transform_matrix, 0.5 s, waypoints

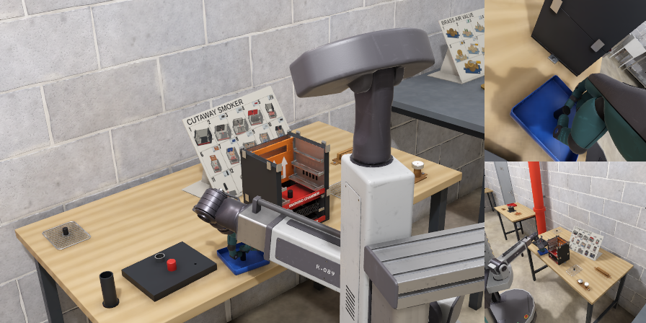R 520 269 14, 0 4 -100, 43 -90 -4, 0, tips 18 34 104, 19 60 104, 7 33 81, -8 30 73, -17 31 64. Base. Camera -898 577 959, 89 -20 -41, -24 -97 -6
matrix: 0.904 0.428 -0.004 0.520 0.428 -0.903 0.037 0.269 0.012 -0.035 -0.999 0.014; gripper: 0.000; thumb: 0.018 0.034 0.104; index: 0.019 0.060 0.104; middle: 0.007 0.033 0.081; ring: -0.008 0.030 0.073; little: -0.017 0.031 0.064
base: 0.000 0.000 0.000

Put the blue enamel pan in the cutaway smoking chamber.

matrix: 0.900 0.436 -0.004 0.521 0.435 -0.899 0.036 0.270 0.012 -0.034 -0.999 0.033; thumb: 0.018 0.039 0.101; index: 0.021 0.051 0.099; middle: 0.007 0.032 0.073; ring: -0.008 0.028 0.066; little: -0.016 0.031 0.059
